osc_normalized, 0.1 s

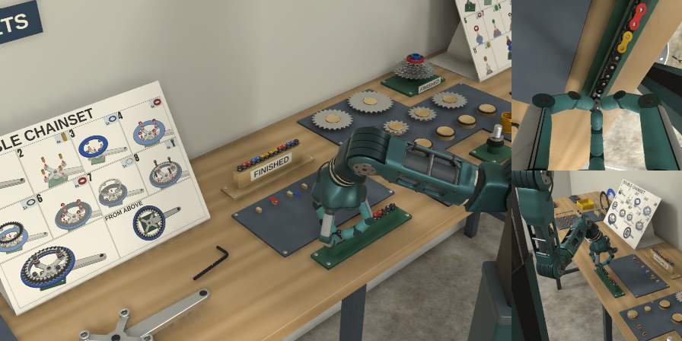R 154 320 37, 0 0 -100, -80 -60 1, 13, tips 0 -15 137, 13 7 137, -13 7 137. Base. Camera -808 364 843, 82 9 -56, 9 -100 -3

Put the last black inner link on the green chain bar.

[-0.002, -0.001, -0.005, 0.001, -0.007, -0.007, 1.00, 0.000, 0.000, 0.000, 0.000, 0.000, 0.000, 0.000, 0.000, 0.000, 0.000, 0.000, 0.000]
